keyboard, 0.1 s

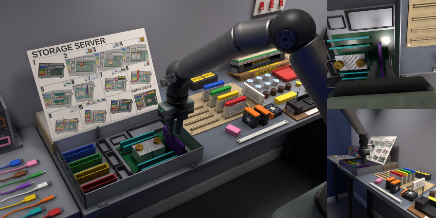R 68 750 941, 0 100 0, 85 0 53, 22. Camera 825, 2 57 82, 100 -4 0

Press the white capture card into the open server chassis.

> d9 r12 w8
